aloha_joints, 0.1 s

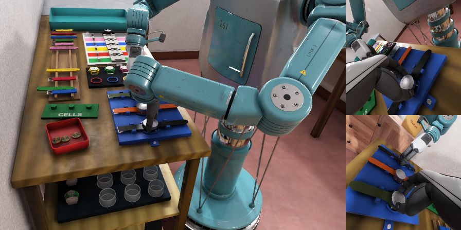R joints 42 48 -56 124 52 -62 4, 399 -119 843, 0 0 -100, 53 85 0, 27, tips 12 27 123, 24 68 124, 6 71 124. L joints 63 24 -66 83 93 -81 -73, 435 56 837, 0 -1 -100, 54 84 0, 37, tips 15 -21 124, 24 -73 125, 7 -72 125. Torso joints 287. Base. Camera 735 593 1297, -47 -67 -57, -86 51 11
[1.105, 0.421, -1.161, 1.452, 1.628, -1.413, -1.278, 0.38, 0.015, -0.021, 0.124, 0.024, -0.073, 0.125, 0.007, -0.072, 0.125, 0.732, 0.840, -0.970, 2.165, 0.908, -1.078, 0.077, 0.29, 0.012, 0.027, 0.123, 0.024, 0.068, 0.124, 0.006, 0.071, 0.124, 0.287, 0.000, 0.000, 0.000]

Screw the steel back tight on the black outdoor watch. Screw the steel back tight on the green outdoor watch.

[1.158, 0.331, -1.195, 1.313, 1.672, -1.569, -1.541, 0.23, 0.015, -0.025, 0.124, 0.024, -0.071, 0.125, 0.007, -0.070, 0.125, 0.633, 0.796, -0.940, 2.243, 0.609, -1.188, 0.441, 0.29, 0.014, 0.027, 0.123, 0.024, 0.069, 0.124, 0.006, 0.072, 0.124, 0.287, 0.000, 0.000, 0.000]
